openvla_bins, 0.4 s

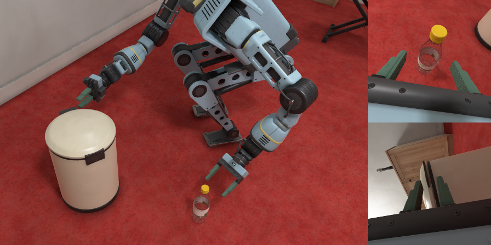R -421 -84 1352, -45 63 -63, -6 68 73, 28. L 127 247 1300, -68 73 -1, -62 -58 53, 86. Camera 1246, 9 -73 -68

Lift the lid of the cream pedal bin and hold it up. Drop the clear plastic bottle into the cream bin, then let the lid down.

127 130 125 128 128 129 58 124 133 130 128 128 128 199
